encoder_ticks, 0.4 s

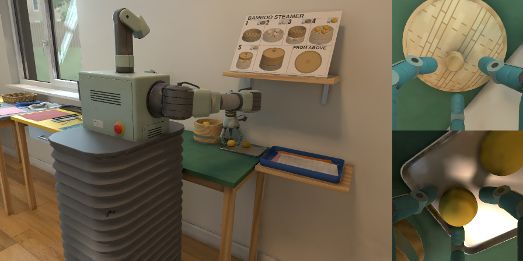R joints 86 21 -95 68 -127 97 -10, 625 -150 24, 9 -5 -99, -87 -49 -5, 56, tips 0 -36 147, 31 18 147, -31 18 147. L joints 92 35 -96 38 -119 107 28, 641 421 94, 0 0 -100, 51 86 0, 54, tips 0 35 147, 30 -17 146, -30 -18 147. Torso joints 284. Base. Camera -643 -717 484, 81 51 -28, 54 -84 3
3024,2290,966,2827,604,3153,1931,56,0,-36,147,31,18,147,-31,18,147,3098,2450,956,2480,694,3262,2364,54,0,35,147,30,-17,146,-30,-18,147,284,0,0,2048

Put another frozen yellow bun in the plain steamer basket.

3023,2289,966,2826,604,3152,1931,46,0,-31,147,26,15,147,-27,15,147,3098,2450,956,2479,694,3262,2364,55,0,36,147,30,-18,146,-31,-18,146,284,0,0,2048
